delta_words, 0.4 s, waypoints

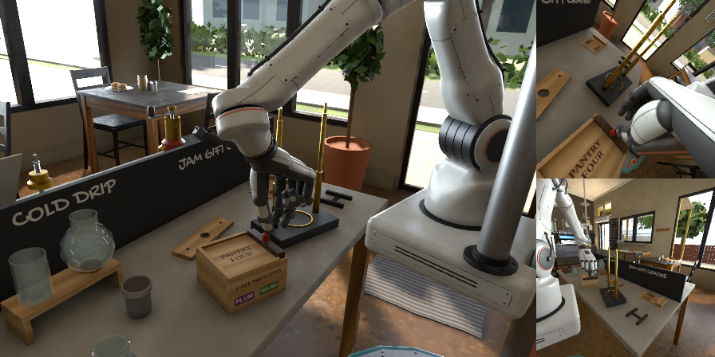R 30 412 762, 2 100 -2, 59 0 80, 20, tips 21 47 176, 34 88 178, 9 88 178, -14 57 94, -31 55 85. Base. Camera 1322, 1 38 92, 100 -4 0

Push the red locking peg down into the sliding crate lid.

R right 11 up 34 near 6 tipaway 1 tipright 1 open 16t501489501i500506500m500506500r500500500l501501499 B500500500
